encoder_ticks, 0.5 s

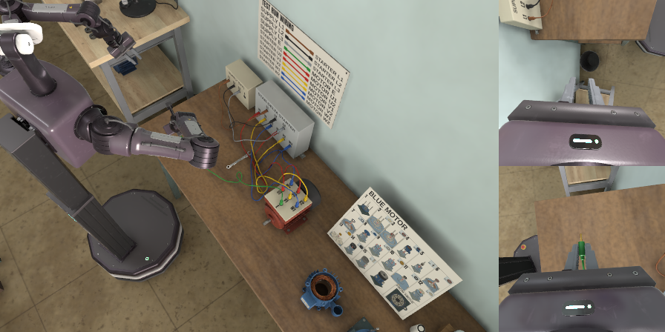R joints 72 61 -112 117 -26 -13 60, 401 -114 99, 23 49 -84, 93 -36 4, 11. L joints 96 58 -94 118 -68 -7 38, 497 162 287, 33 -23 -92, -87 31 -39, 23. Torso joints 831. Base. Camera -195 -976 1520, 39 29 -87, 59 -80 0
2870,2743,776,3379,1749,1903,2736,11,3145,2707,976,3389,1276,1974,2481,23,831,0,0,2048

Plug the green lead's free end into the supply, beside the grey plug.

3048,2741,888,3515,1445,1768,3108,0,3143,2706,975,3387,1278,1972,2480,23,833,0,0,2048
